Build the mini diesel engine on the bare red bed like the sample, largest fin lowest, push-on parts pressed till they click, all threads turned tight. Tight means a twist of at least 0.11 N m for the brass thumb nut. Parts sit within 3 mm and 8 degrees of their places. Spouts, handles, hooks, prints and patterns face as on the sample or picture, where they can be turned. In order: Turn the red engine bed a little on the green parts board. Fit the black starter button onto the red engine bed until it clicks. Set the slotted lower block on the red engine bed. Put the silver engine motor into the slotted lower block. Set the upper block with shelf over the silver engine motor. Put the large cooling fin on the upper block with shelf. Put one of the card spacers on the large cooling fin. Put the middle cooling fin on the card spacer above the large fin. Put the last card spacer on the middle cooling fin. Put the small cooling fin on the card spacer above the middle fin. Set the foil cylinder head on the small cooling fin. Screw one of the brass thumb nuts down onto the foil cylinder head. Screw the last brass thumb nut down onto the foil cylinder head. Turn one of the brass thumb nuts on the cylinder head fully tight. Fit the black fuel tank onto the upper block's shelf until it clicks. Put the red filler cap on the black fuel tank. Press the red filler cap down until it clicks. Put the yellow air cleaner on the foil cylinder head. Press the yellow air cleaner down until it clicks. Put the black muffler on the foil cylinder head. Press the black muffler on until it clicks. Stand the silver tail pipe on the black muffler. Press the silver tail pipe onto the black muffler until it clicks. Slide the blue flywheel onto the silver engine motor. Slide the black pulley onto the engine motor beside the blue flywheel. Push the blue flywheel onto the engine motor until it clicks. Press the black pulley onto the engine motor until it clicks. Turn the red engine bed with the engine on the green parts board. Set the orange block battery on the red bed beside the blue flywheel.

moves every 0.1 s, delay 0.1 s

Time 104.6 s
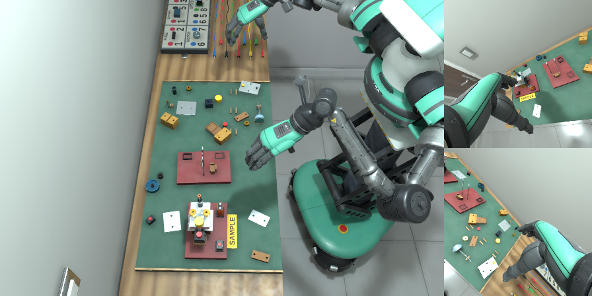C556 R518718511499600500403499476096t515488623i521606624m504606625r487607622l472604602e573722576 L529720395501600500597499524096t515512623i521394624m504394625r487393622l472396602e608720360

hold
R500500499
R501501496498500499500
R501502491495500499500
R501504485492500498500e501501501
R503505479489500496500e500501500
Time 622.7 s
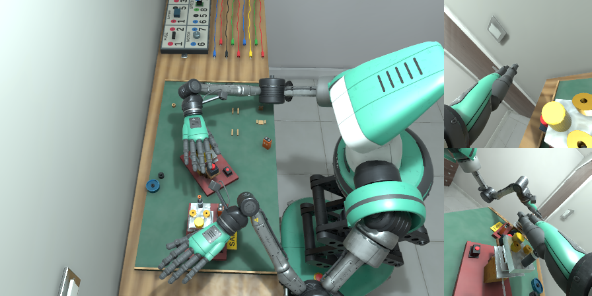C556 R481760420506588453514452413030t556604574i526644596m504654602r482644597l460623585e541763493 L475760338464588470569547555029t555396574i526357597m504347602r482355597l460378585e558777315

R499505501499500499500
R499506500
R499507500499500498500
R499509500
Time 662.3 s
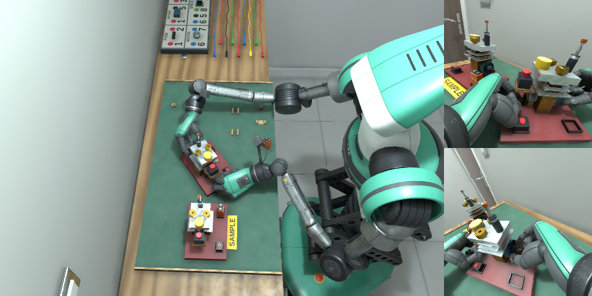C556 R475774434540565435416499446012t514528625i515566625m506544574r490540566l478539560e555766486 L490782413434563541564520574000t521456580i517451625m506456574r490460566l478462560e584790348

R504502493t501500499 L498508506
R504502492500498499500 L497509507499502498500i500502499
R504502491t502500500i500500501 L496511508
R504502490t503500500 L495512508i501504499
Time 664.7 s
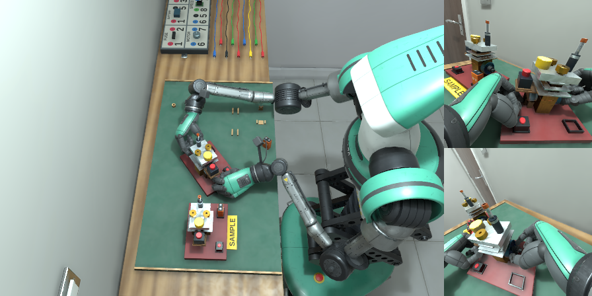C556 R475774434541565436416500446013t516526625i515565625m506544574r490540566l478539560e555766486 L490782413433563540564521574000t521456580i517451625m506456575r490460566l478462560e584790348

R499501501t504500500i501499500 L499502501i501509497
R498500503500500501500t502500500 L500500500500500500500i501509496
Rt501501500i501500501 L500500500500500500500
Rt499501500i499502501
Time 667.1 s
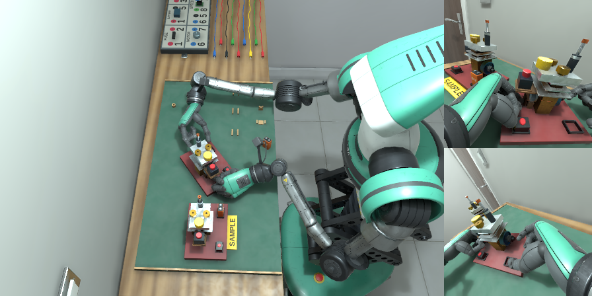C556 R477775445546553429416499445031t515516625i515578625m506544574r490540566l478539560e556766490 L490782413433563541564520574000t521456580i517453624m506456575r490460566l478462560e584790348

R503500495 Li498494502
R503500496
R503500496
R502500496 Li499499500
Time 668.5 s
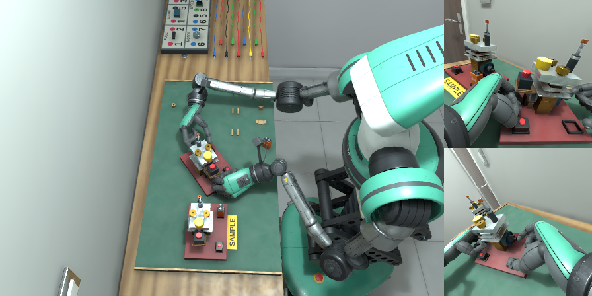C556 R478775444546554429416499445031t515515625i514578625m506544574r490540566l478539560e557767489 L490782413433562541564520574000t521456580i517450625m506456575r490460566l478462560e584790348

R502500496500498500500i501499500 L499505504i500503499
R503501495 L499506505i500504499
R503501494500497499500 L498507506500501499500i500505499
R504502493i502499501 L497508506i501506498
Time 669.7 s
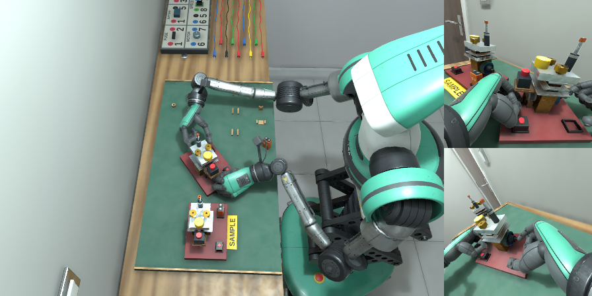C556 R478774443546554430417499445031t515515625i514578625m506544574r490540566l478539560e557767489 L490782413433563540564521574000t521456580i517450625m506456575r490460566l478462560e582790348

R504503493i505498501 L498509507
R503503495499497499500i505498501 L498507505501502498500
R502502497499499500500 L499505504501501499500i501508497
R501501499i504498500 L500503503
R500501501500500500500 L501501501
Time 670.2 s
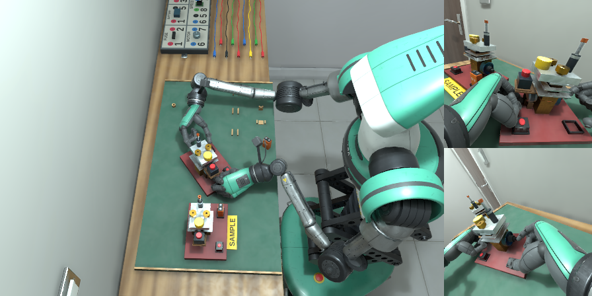C556 R478774444545554429416499446030t515515625i517577626m506544574r490540566l478539560e557767489 L490782413433563540564521574000t521456580i517452624m506456575r490460566l478462560e582790347

R500500502i502499500 L501499500501500500500
R500499502500500500500i502500500 L501499500i501506498
Ri499500500 Li500502499
Ri497501500 Li500501500
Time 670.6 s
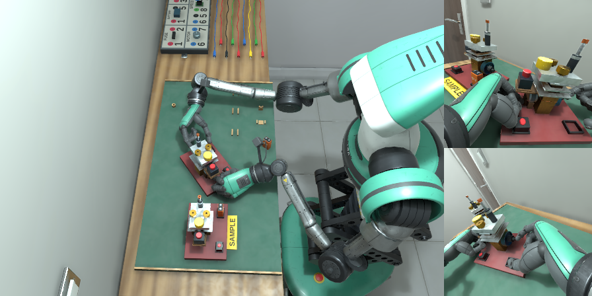C556 R478774444545554429416499446030t515515625i519577626m506544574r490540566l478539560e557767490 L490782413433562541564520574000t521457580i518457623m506456575r490460566l478462560e583790347

Ri496502500
hold
Li500499500
R500501501 Li499498500
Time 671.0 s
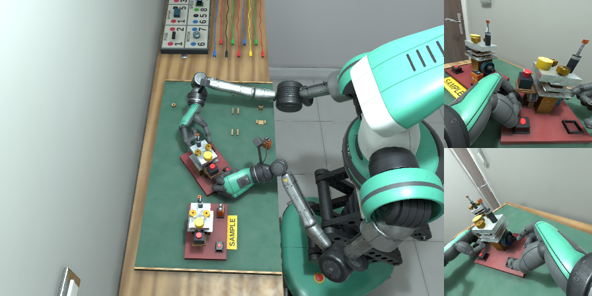C556 R478774444545554429416499446031t515515625i515578626m506544574r490540566l478539560e557767490 L490782413433562541564520574000t521456580i518456623m506456575r490460566l478462560e583790347

Li499497501
hold
Li499497501
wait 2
R497500504 Li499497501
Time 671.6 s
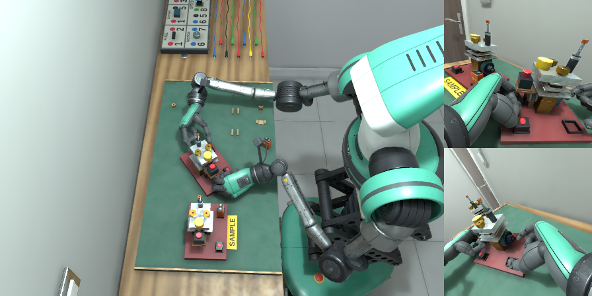C556 R478775445545554429416499446031t515515625i515578626m506544574r490540566l478539560e557767490 L490782413433562541564520574000t521456580i517453624m506456575r490460566l478462560e583790347

R493499511
R491494514
R493488511 Li500500499
R498488503 Li500501499
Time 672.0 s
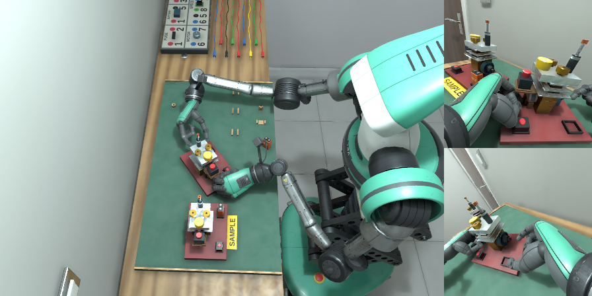C556 R475772449546554429416499445031t515515625i515578626m506544574r490540566l478539560e554763490 L490782413433562541564520574000t521456580i517451624m506456575r490460566l478462560e583790347

R503494495
R506504492 Li501508498
R504512494 Li501509497
R502512497 Li502510496
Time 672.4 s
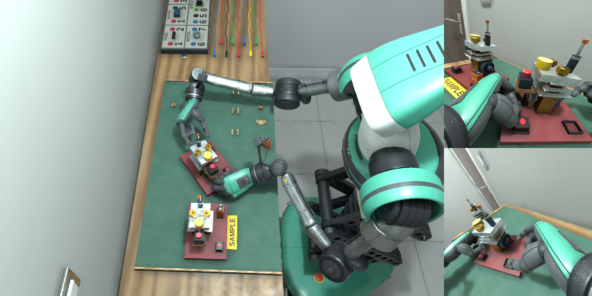C556 R476773447545554429416499446031t515515625i515578626m506544574r490540566l478539560e555765490 L490782413433562541564520574000t521456580i518455623m506456575r490460566l478462560e583790347

Li501507497
R500501500
Li501504498
hold
Rt506503500i500505500m500499502
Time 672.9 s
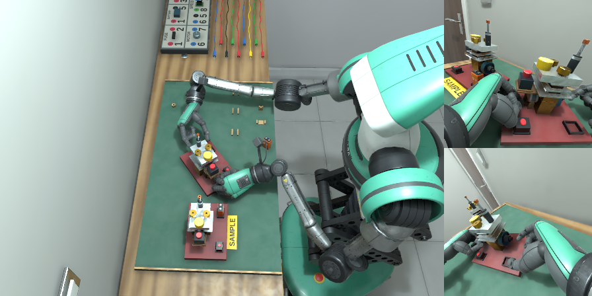C556 R476775446546554429416499446031t515515625i515578626m506544574r490540566l478539560e556765490 L490782413433562541564520574000t521456580i519460621m506456575r490460566l478462560e583790347

Rt533520497i501518499m500501518r500499508l500500502 Li500502499
Rt551542484i506547486m498533548r498512538l499501518 Li500504498
Rt546561466i508554476m498587541r493557553l492526542 Li500501499
Rt515566455i509541475m499604507r493600524l482570532
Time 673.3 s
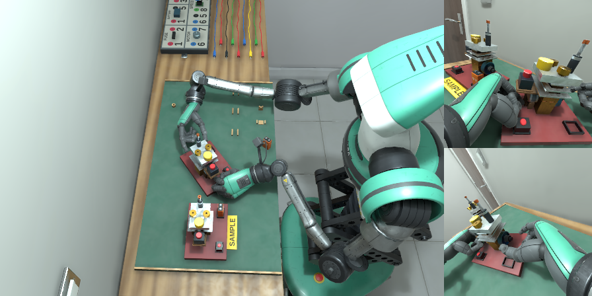C556 R476775447546554429416499446031t566553611i520622615m503576624r488553606l478541581e556765490 L490782413433562541564520574000t521456580i519460621m506456575r490460566l478462560e583790347

Rt490551463i507519484m501576479r495590493l483578508
Rt487526480i504507493m501522487r499541485l487552487 Li500501500
Rt493507495i500498503m500502499r500509493l496518488
Rt498492507i493476520m499475516r500489508l497504496
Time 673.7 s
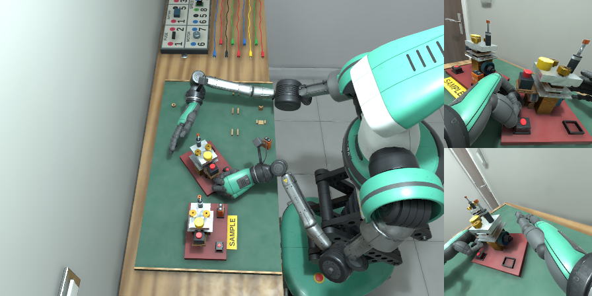C556 R476775447546554429416499446027t560601575i526641599m504646609r483637605l460617590e556765490 L490782413433562541564520574000t521456580i519460621m506456575r490460566l478462560e583790347

Rt493478513i490444529m500425511r502449515l501483510
Rt481464512i492419521m501406480r506411491l512440509
Rt469456500i497432506m502427452r507419460l518424478
Rt472464494i501461497m501470456r501457449l514444460 Li499500500
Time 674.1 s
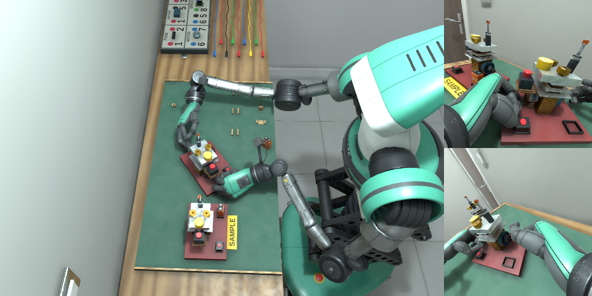C556 R476775446546554429416499446000t541568588i516563628m505550596r489550599l469558597e556765490 L490782413433562541564520574000t521456580i519460621m506456575r490460566l478462560e583790347

Rt483478495i501488497m501494479r500489471l508480466
Rt491493496i501497499r501499491l503498488 Li499499500
Rt495498497m501500498r501500495l501500495
R503499502502505501500t497499498l501501496 L501497497i499498500
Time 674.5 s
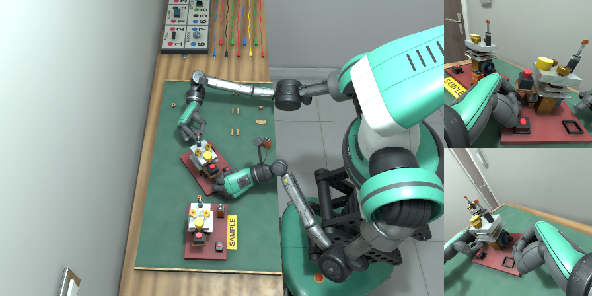C556 R476775447545554429416499446000t523545583i517548625m506544575r490540569l477538563e556765490 L490782413433562541564520574000t521456580i519459621m506456575r490460566l478462560e583790347

R509498504505513503500t499499498 L505492492
R513498505508520504500t499500498i499501500 L510484485499502499500i499497502
R515496503509524505500 L513476481498504498500i499495503
R514496503510526504500t499501498 L512474483496510495500e495493478
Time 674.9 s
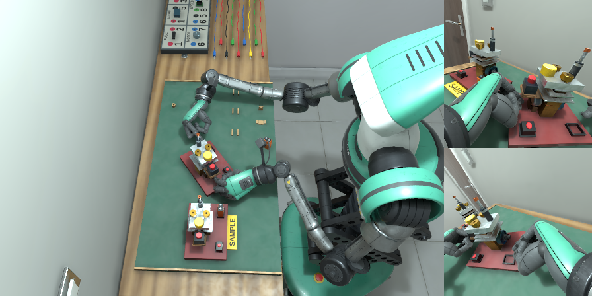C556 R479774449524563426405499468000t522543582i518546624m507544574r490540566l478539560e569776495 L493776408435564542566520572000t521456580i518455624m506456575r490460566l478462560e584789343

R514496502511526504500i500502501 L509477489494517492500i500497501e487488476
R513497502512526502500i500502501 L508481494491522490500
R512497501512526501500 L510485496490524490500i500499500
R512497502512526500500 L507486496489524491500
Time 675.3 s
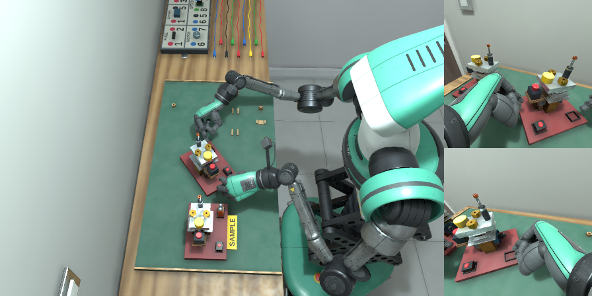C556 R483774450495575434400498505000t521544580i518548624m507544574r490540566l478539560e581781499 L498769405457576549586517549000t521456580i518454624m506456575r490460566l478462560e579784333

R512498501512526499500 L499487495489524492500
R511499502512526498500 L490488495488524493500i499498501
R510500502512526496500 L483490496488524494500
R510502502511525495500 L480492498487524496500
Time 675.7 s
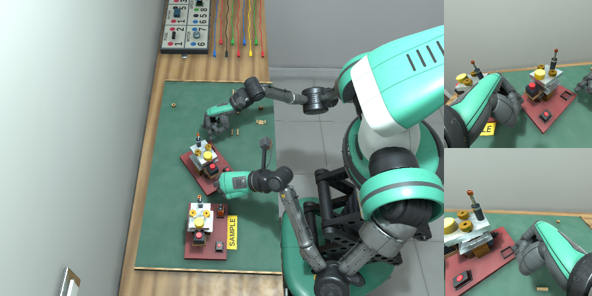C556 R488774452476585453409497540000t521544580i518548625m507544574r490540566l478539560e583783497 L496765403481587546598513515000t521456580i517453624m506456575r490460566l478462560e569776327

R510504503510524495500 L480493499487524497500
R509508503507518496500 L480494499487524498500
R505513502504509497500 L480495499486524500500
R502513501 L480499499486524501500
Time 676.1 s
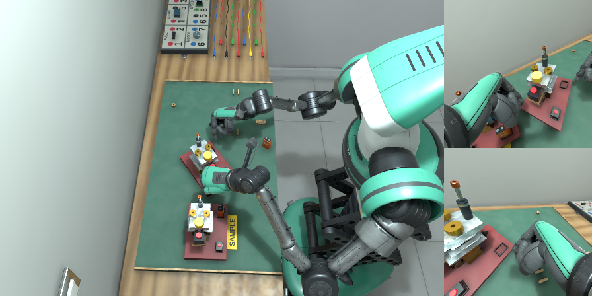C556 R491777453471590469421496562000t521544580i518548625m507544574r490540566l478539560e582784494 L488763401498595532597509479000t521456580i517452624m506456575r490460566l478462560e559767327

R501507500 L481504500486524502500
L484509500487524504500
R500500500 L487513500487524505500
L490521500489520505500
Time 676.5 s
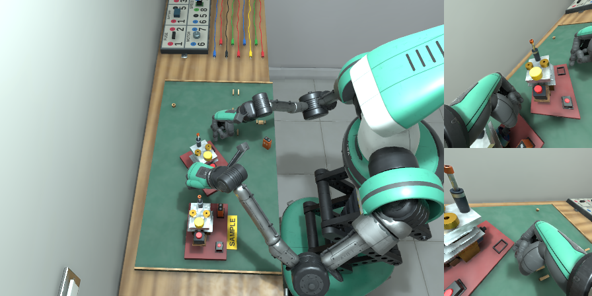C556 R491779453471591469421496562000t521544580i518548625m507544574r490540566l478539560e583785494 L481766401502599513584506445000t521456580i517452624m506456575r490460566l478462560e553760329

L492530500492514504500
L495532499496508503500
L498525499
L500515499
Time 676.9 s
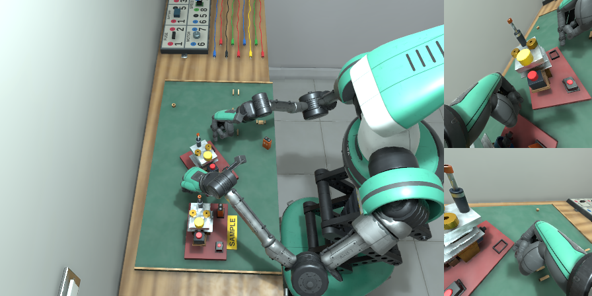C556 R491779453472591469421496562000t521544580i518548625m507544574r490540566l478539560e582785494 L479778400499600506575504434000t521456580i517452624m506456575r490460566l478462560e554762329

L500506500
hold
hold
hold
R502503500 L500503502
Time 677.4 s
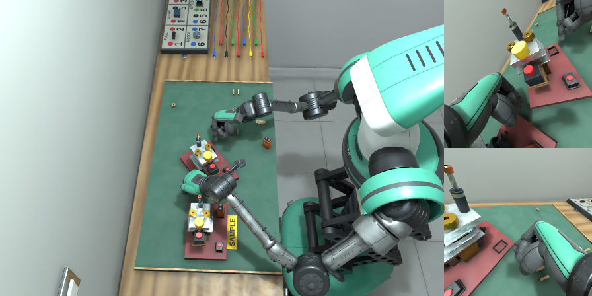C556 R491779453472591469421496562000t521544580i518548625m507544574r490540566l478539560e582784494 L479779400499600506575505434000t521456580i517452624m506456575r490460566l478462560e555763329

R503507500 L500507503500499500500
R503510501 L500510503
R501509500 L500510501
R499507499 L501508501
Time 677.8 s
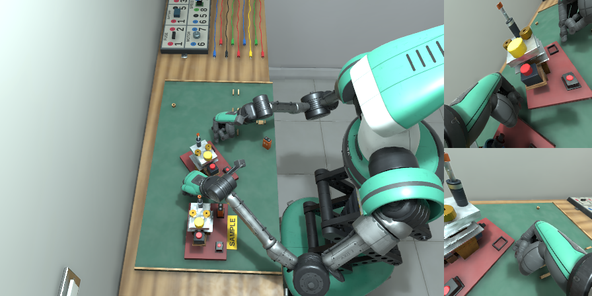C556 R492782453472591469421496562000t521544580i518548625m507544574r490540566l478539560e585785494 L479783401499600506576505435000t521456580i517452624m506456575r490460566l478462560e555764329

R497505498 L502506501
R496503497 L504503503
R495501497 L506501504
R493500497500498500500 L507500504500499500500
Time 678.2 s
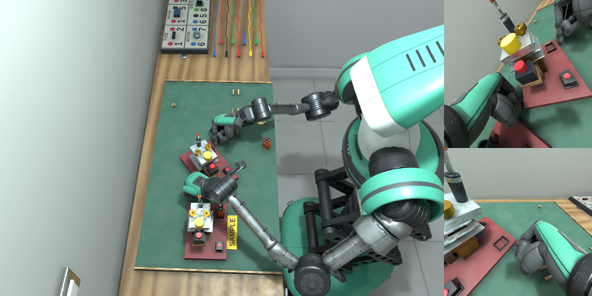C556 R490784452472591469421496562000t521544580i518548625m507544574r490540566l478539560e584786493 L480784402499600506576505435000t521456580i517452625m506456575r490460566l478462560e556765329

R492499497500497501500 L508499503500497500500
R491498496500495501500 L509500503500495500500
R489498495500494501500i499503501 L510500504501495500500
R489498495499493501500i499504501 L510500505501495499500
